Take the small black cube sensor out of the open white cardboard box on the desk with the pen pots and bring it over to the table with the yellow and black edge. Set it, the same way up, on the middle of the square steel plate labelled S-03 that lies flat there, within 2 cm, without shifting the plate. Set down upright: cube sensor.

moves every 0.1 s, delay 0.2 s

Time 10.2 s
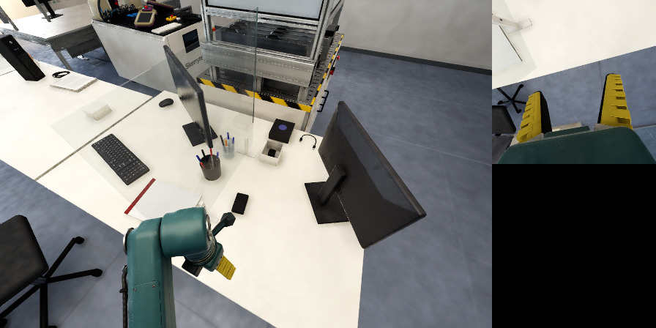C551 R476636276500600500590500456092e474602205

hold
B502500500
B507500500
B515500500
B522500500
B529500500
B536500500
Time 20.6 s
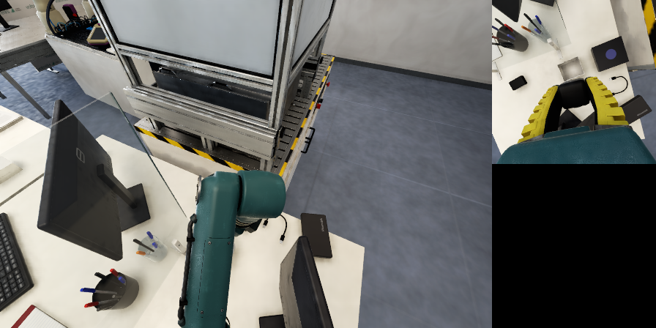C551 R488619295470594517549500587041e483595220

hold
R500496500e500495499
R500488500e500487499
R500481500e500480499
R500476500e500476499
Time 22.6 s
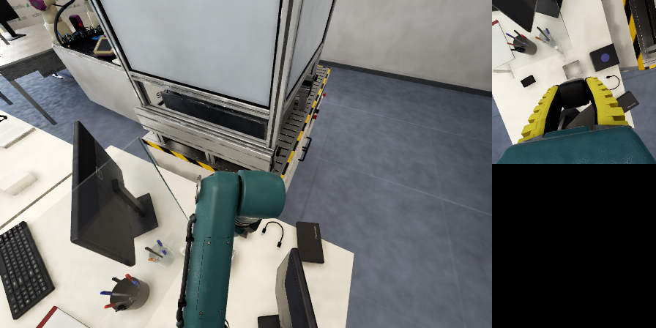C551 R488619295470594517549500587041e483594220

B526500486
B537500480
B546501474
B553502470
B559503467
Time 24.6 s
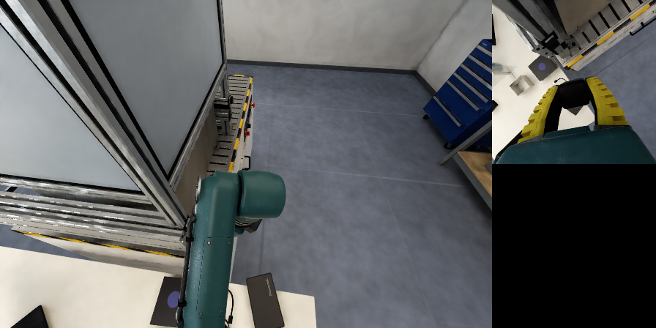C552 R488619295470594517549500587041e483594220

B524507500
B529509500
B533511500
B537513500
B541514500
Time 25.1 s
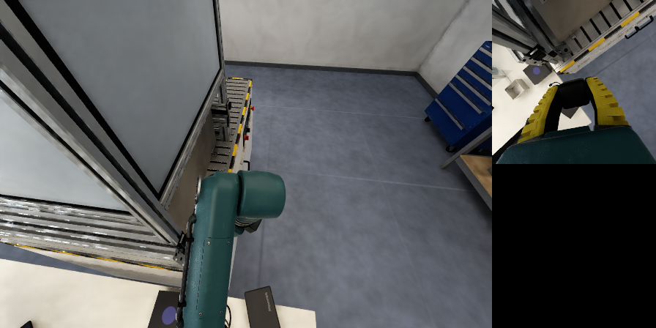C551 R488619295470594517549500587041e482594218

B546514500
B549516500
B552518500
B556518500
B559518500
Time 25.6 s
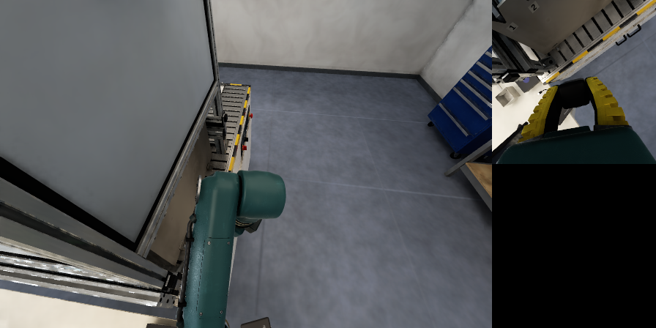C551 R488619295470594517549500587041e483594220

B561520500
B563521500
B565521500
B566522500
B568522500
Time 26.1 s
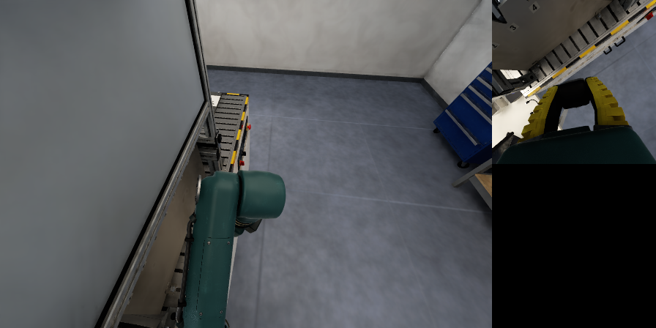C551 R488619295470594517549500587041e482594216

B569522500
B569523500
B569523500
B570522500
B569522501
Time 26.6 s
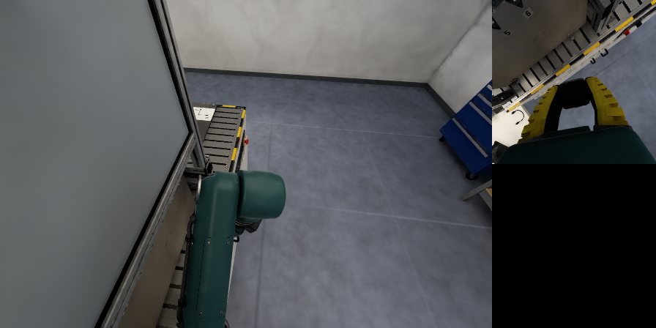C551 R488619295470594517549500587041e482594216

B568523501
B566522500
B565521500
B563520500
B561520500
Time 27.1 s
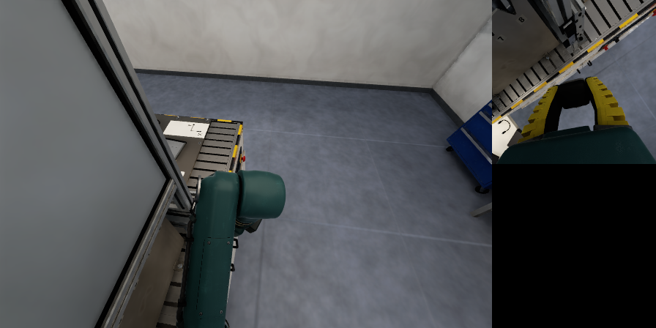C551 R488619295470594517549500587041e482594216

B558519500
R500500500 B555517500
B552517500
B548516500
B544514500
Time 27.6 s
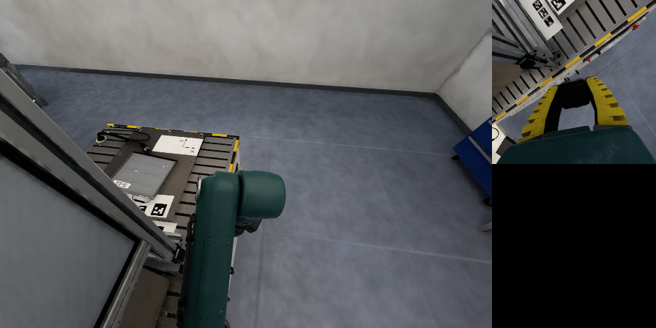C551 R488619295470594517549500587041e482594217

B540513500
B537512500
B532511500
B527509500
B523507500
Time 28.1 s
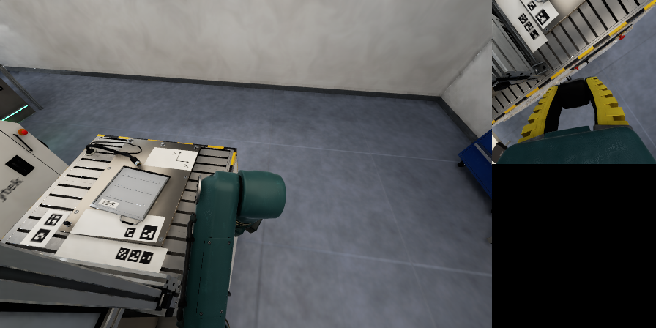C551 R488619295470594517549500587041e482594218

B518506500
B513504500
B508502500
B504501501
B505502505
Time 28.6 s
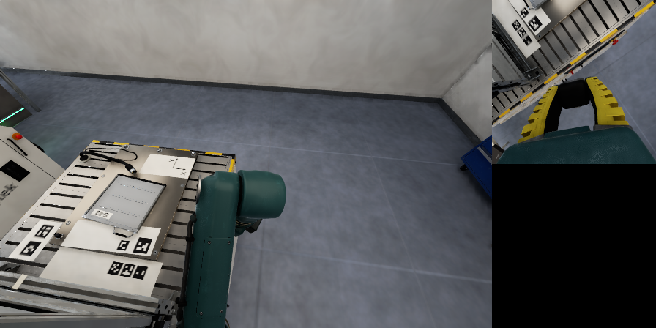C551 R488619295470594516549500587041e482594219

B513505514
B524508525
B535510535
B544512543
B551513550
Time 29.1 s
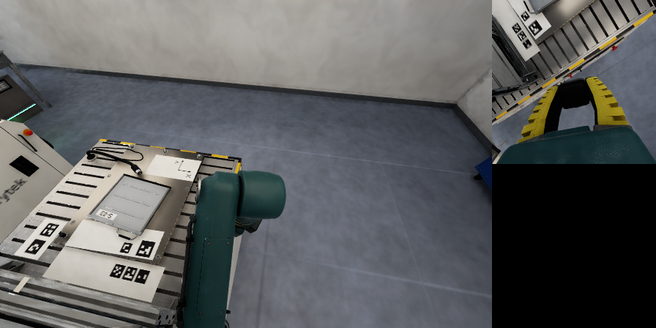C552 R488619295470594517549500587041e483594220

B557512555
B562510559
B565508561
B565505562
B564502561
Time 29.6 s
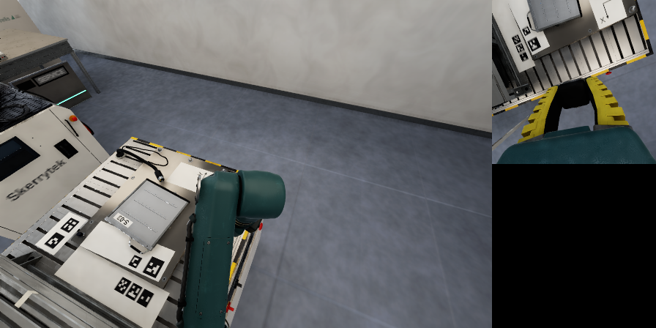C551 R488619295470594517549500587041e482594216

B560499558
B555496553
B548494547
B539494539
B530495530
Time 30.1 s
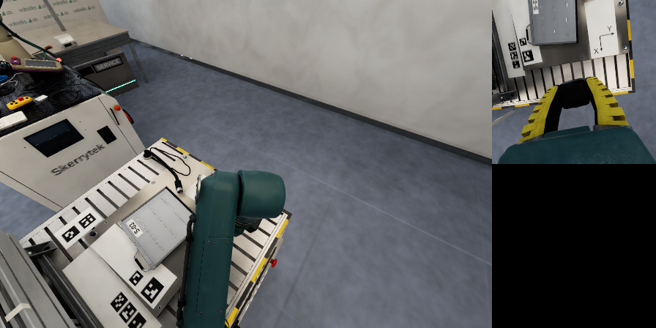C551 R488619295470594516549500587041e482594217

B520496520
B510497510
hold
hold
hold
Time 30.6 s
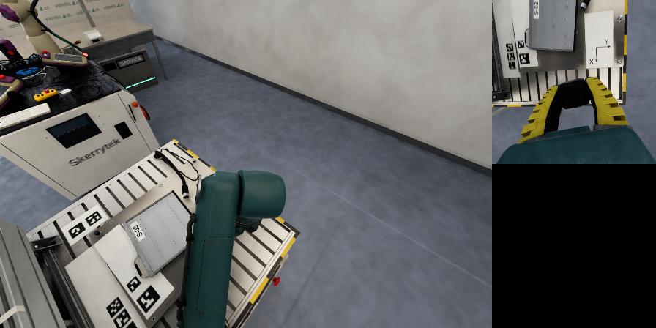C551 R488619295470594516549500587041e483594220

hold
R499500500
R493505502500501500500
R485510504500502500500
R474517507500503500500
R466523510500504500500
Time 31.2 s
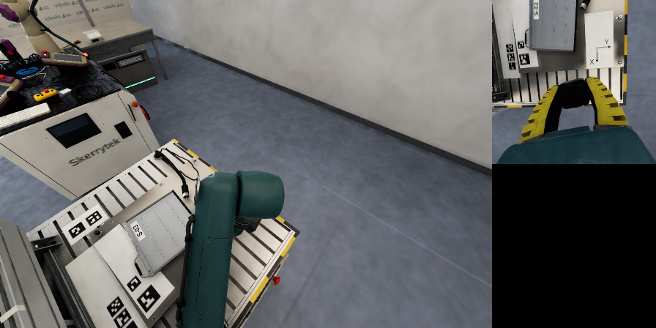C551 R486621296470594517550500587041e481595219

R461527511500505500500
R459528512501505500500
R458528512501505500500
R458528512501506501500
R459528512501506501500
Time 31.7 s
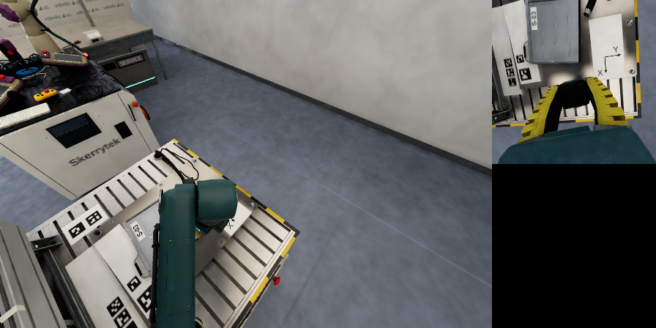C551 R468633301472594518556500583041e476599218

R459528512501505500500
R458528512501505500500
R458528512501505500500
R459528512501505501500
R459527512501506501500
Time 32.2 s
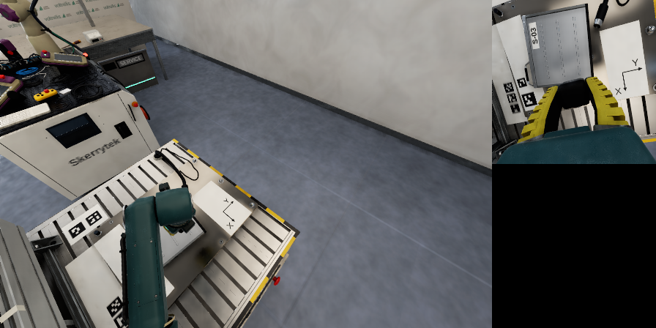C551 R445649307474594521564500577041e467603221

R460527511501506500500
R462525511501505500500
R471519509501503501500
R481511506501502501500
R491505503
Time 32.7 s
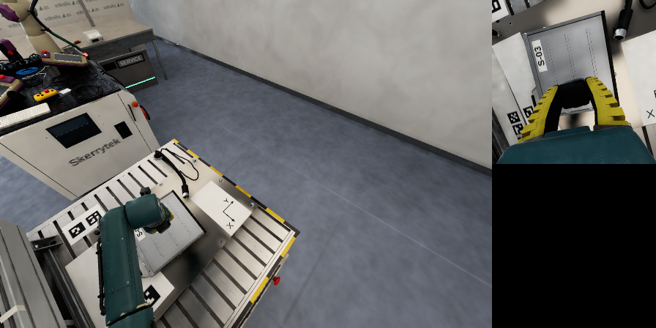C551 R421665314477594524571500570041e455603229

R497501501
hold
hold
R499507503
R497516505
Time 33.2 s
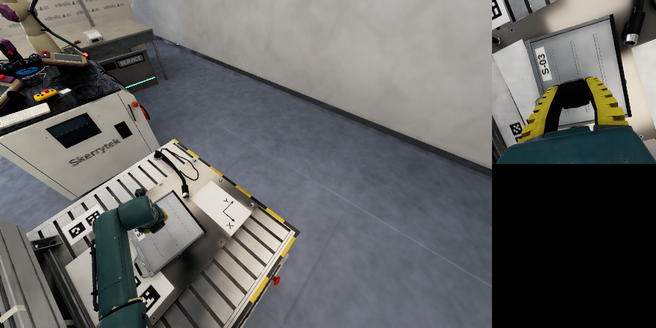C551 R418667315476594525572500569041e454603229

R495523506
R495525506
R496522505
R497516503
R499511501
